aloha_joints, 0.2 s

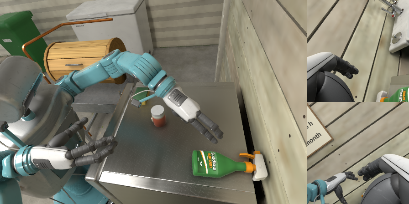R joints 103 37 -33 139 45 -93 134, 530 -87 282, 49 85 -18, 87 -49 8, 96, tips 15 -12 123, 21 106 124, 4 106 125. L joints 132 10 -83 56 79 -55 4, 772 4 187, 44 0 -90, -67 67 -33, 96, tips 15 13 123, 22 -104 125, 4 -106 125. Torso joints 81. Camera 764 -279 599, -25 66 -71, 97 19 -16
[2.301, 0.172, -1.442, 0.975, 1.378, -0.957, 0.074, 1.00, 0.015, 0.013, 0.123, 0.022, -0.104, 0.125, 0.004, -0.106, 0.125, 1.803, 0.643, -0.577, 2.426, 0.778, -1.620, 2.331, 1.00, 0.015, -0.012, 0.123, 0.021, 0.106, 0.124, 0.004, 0.106, 0.125, 0.081]

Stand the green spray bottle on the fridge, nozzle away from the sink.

[2.265, 0.179, -1.426, 0.995, 1.409, -0.932, -0.108, 1.00, 0.016, 0.013, 0.123, 0.022, -0.105, 0.124, 0.004, -0.107, 0.126, 1.803, 0.644, -0.577, 2.427, 0.778, -1.620, 2.331, 1.00, 0.015, -0.012, 0.123, 0.021, 0.106, 0.124, 0.004, 0.106, 0.125, 0.081]
